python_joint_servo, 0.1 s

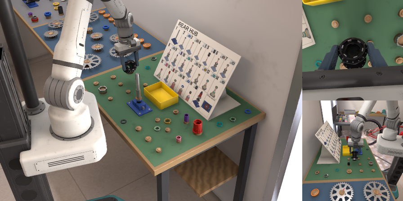R joints -53 31 113 -9 40 136, 364 366 111, 5 -11 -99, -97 -24 -2, 57. Torso joints 536. Camera 106 -1068 1023, 19 77 -61, 97 -26 -3
arm.servo_j([-0.926, 0.544, 1.965, -0.158, 0.698, 2.381])
arm.gripper.move(0.057)
torso.move(0.536)

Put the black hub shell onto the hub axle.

arm.servo_j([-0.980, 0.594, 1.886, -0.304, 0.862, 2.523])
arm.gripper.move(0.046)
